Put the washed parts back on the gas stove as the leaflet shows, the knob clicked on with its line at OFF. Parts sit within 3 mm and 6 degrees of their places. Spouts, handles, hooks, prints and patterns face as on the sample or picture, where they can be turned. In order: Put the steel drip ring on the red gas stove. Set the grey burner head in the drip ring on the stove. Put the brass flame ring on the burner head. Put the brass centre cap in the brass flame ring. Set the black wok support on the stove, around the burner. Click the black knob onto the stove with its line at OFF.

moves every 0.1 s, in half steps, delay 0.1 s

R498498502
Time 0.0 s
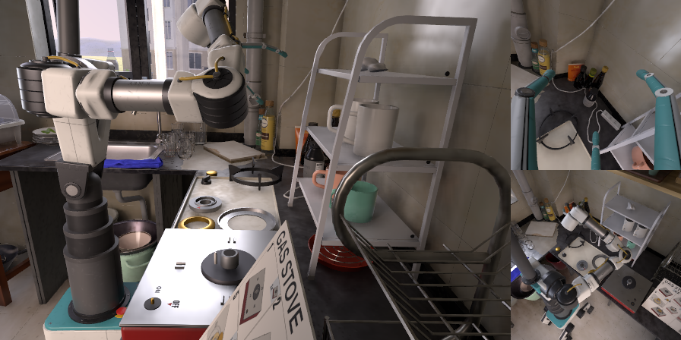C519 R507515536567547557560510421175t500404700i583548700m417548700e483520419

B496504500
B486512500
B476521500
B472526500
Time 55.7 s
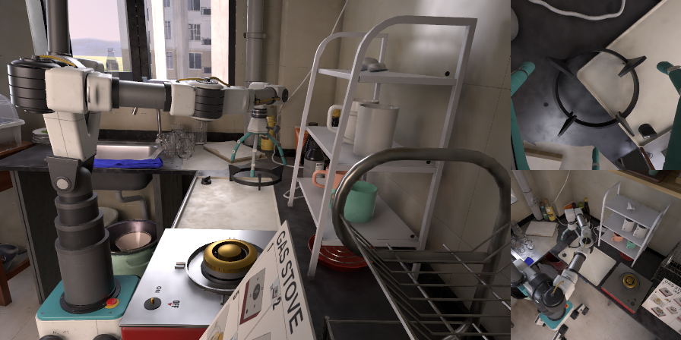C519 R504606555498600497408497462175t500375683i608562683m393562682e466530477

R498534500
R498520500
hold
hold
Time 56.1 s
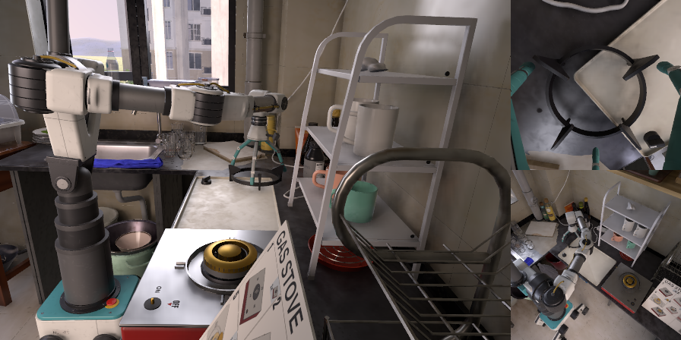C519 R505611555498600497408497462175t500375683i608562683m393562682e465532477

hold
Rt500507503i494497503m506497503
Rt500512507i489494507m511494508
Rt500513507m511494508
Rt500509506i492495506m509495507
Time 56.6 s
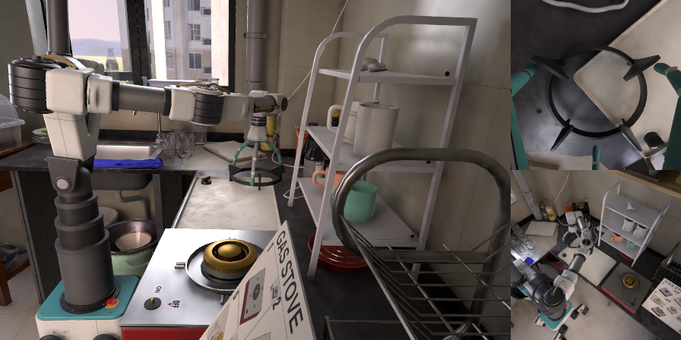C519 R505611555498600497408497462175t500385688i600558687m400558688e466532477

Rt500510507i490495508m510494508
Rt500512508i489494508m510494508
Rt500513506i489494507m511494506
Rt500503500i496498501m505497501
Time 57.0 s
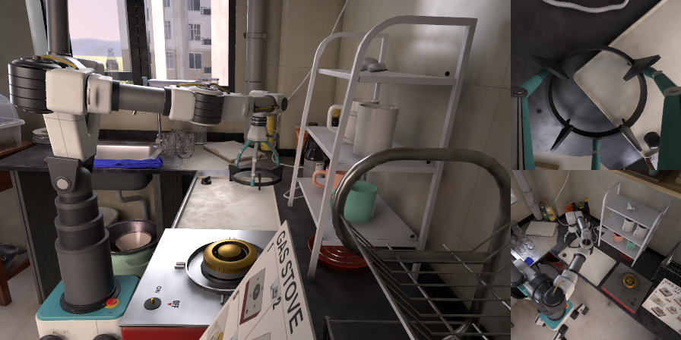C519 R505611555498600497408497462175t500398697i589551696m410552696e466532477

Rt500513503i482490505m520488506
R498498500500498500500t500526506i465480508m536479509
Rt500534508i457475509m545474510
hold
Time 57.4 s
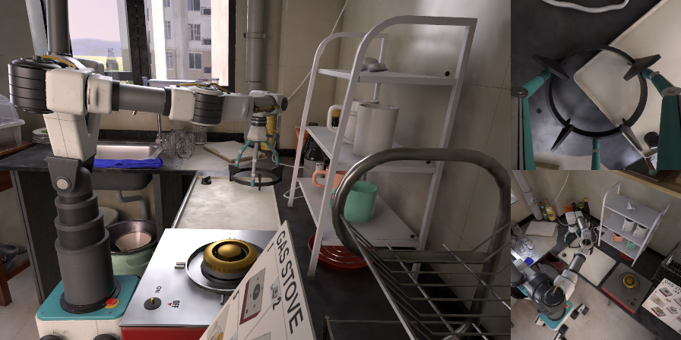C519 R505611555498600497408498461175t500401696i587551696m412551696e466532477

Ri458474509
hold
R498486500
R498464498
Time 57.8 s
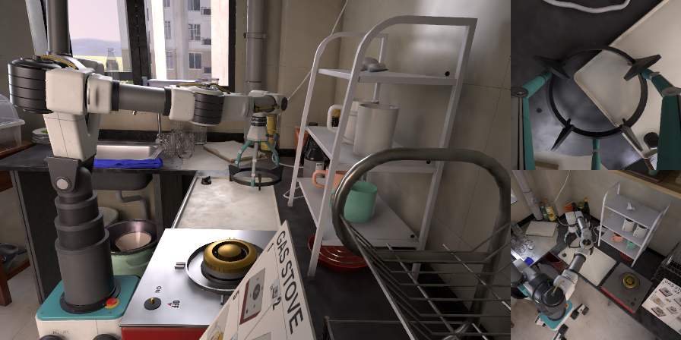C519 R505611555499600497408498461175t500401697i587551696m412551696e466532476

R496438478
R492418444500502500500
R489414408
R487422382
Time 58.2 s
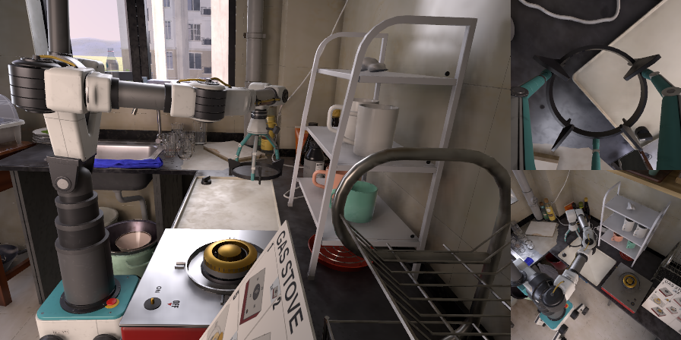C519 R504601548499600497408498462175t500401697i587551696m412551696e469527467

R485434368500502500500
R485444362
R485452360500502502500
R485458360500504502500
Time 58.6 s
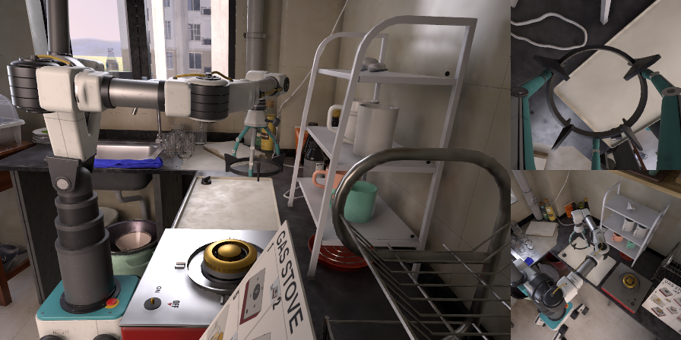C519 R502591525499600498407499462175t500401697i587551696m412551696e471524443

R485462358
R485464360
R485466360500502500500
R485470358498504500500
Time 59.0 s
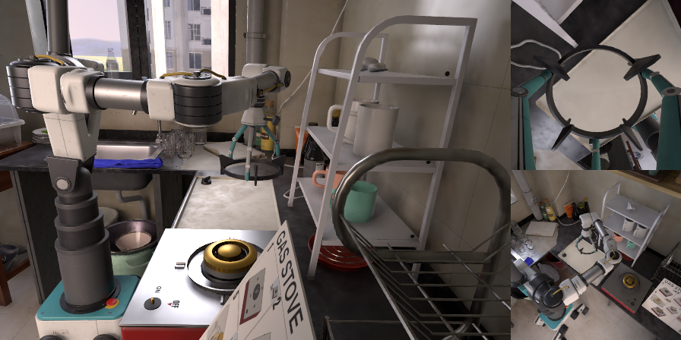C519 R500586502499600499407499464175t500401697i587551696m413551696e468522420

R485472356
R485472358498504500500t500531507i457475509m544475509
R485474358500504500500
R485476358
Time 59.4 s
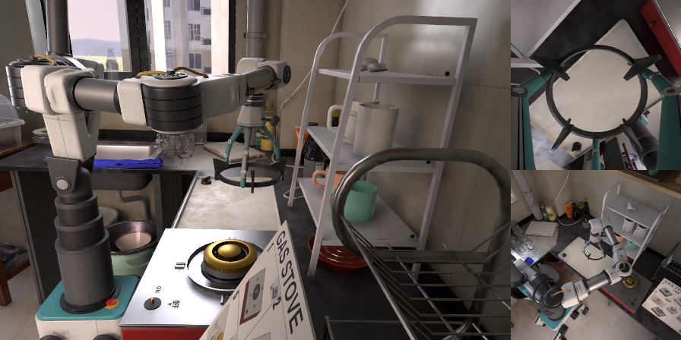C519 R498582478500600499406499466175t500401697i587551696m412551696e460521399

R485480356
R485482356500504500500
R485482356
R485484358500504500500
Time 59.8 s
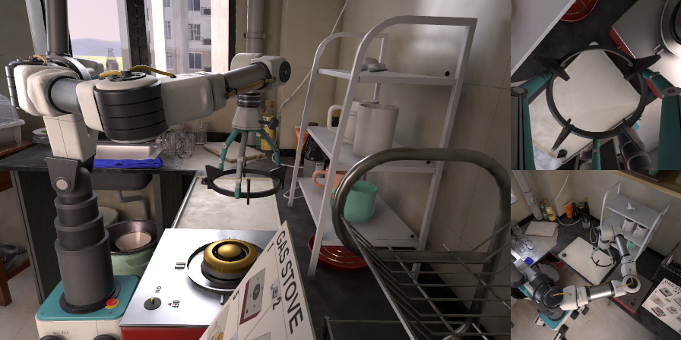C519 R496580453500600499405500468175t500401697i587551696m413551696e447521381

R485486358
R485488358500504500500e409494423
R485492356e408494429
R485494356498504500500e408496435
